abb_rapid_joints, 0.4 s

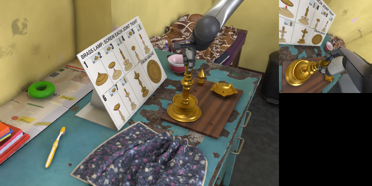R joints 125 46 35 101 82 85 -44, 489 -306 210, 0 0 -100, 3 -100 0, 21, tips 13 22 104, 17 55 105, 4 56 105, -11 52 102. Torso joints 811. Base. Camera 750 629 734, -8 -83 -55, -100 9 1
MoveAbsJ [125.1,45.5,35.1,101.2,81.7,84.6,-44.4], vmax, fine, tool0;
g_MoveTo 20.9;
Set_thumb [12.9,22.3,104.4];
Set_index [17.4,55.5,104.9];
Set_middle [3.7,56.3,105.3];
Set_ring [-10.9,51.6,102.3];
Set_torso [811.3];
Set_base [0.0,0.0,0.0];

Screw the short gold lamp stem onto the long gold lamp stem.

MoveAbsJ [112.1,36.3,41.1,69.7,113.7,101.9,-11.7], vmax, fine, tool0;
g_MoveTo 6.1;
Set_thumb [14.9,42.2,98.0];
Set_index [17.3,45.9,102.1];
Set_middle [4.0,49.4,103.1];
Set_ring [-10.9,51.5,102.3];
Set_base [0.0,0.1,0.0];
